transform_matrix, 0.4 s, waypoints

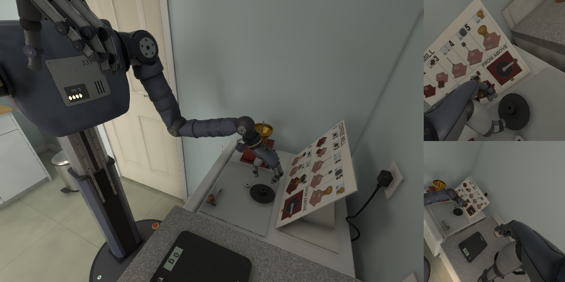R 372 -95 567, 0 0 -100, 82 57 0, 96, tips 15 -12 123, 21 106 124, 4 106 125, -13 107 122, -28 104 102. L 540 360 91, 0 0 -100, -98 -19 0, 49, tips 15 -15 124, 23 -79 125, 6 -79 125, -10 -40 66, -21 -39 59. Base. Camera 714 -215 626, -50 67 -54, 80 60 0
right matrix: -0.571 0.821 0.002 0.372 0.821 0.571 -0.001 -0.095 -0.002 0.001 -1.000 0.567; gripper: 0.096; thumb: 0.015 -0.012 0.123; index: 0.021 0.106 0.124; middle: 0.004 0.106 0.125; ring: -0.013 0.107 0.122; little: -0.028 0.104 0.102
left matrix: 0.193 -0.981 -0.003 0.540 -0.981 -0.193 0.000 0.360 -0.001 0.003 -1.000 0.091; gripper: 0.049; thumb: 0.015 -0.015 0.124; index: 0.023 -0.079 0.125; middle: 0.006 -0.079 0.125; ring: -0.010 -0.040 0.066; little: -0.021 -0.039 0.059
base: 0.000 0.000 0.000

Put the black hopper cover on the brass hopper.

right matrix: -0.571 0.821 0.001 0.372 0.821 0.571 -0.001 -0.095 -0.002 0.000 -1.000 0.566
left matrix: 0.200 -0.980 0.001 0.548 -0.980 -0.200 -0.010 0.346 0.010 0.001 -1.000 0.074; gripper: 0.050; index: 0.023 -0.080 0.125; middle: 0.006 -0.080 0.125; ring: -0.010 -0.040 0.067; little: -0.021 -0.039 0.060
